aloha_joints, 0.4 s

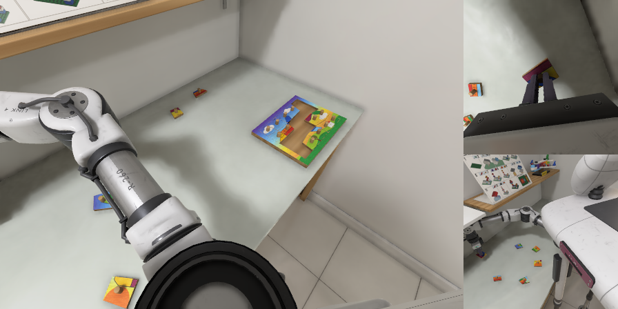R joints -25 103 -92 72 102 -91 -6, 533 546 73, 1 1 -100, 97 22 1, 11. Torso joints 480. Base. Camera 245 -14 506, 62 -11 -77, -18 -98 0
[-0.444, 1.789, -1.609, 1.252, 1.783, -1.594, -0.101, 0.10, 0.480, 0.000, 0.000, 0.000]

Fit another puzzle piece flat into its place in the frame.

[-0.135, 1.819, -1.571, 1.607, 1.817, -1.555, 0.131, 0.00, 0.481, 0.000, 0.000, 0.000]
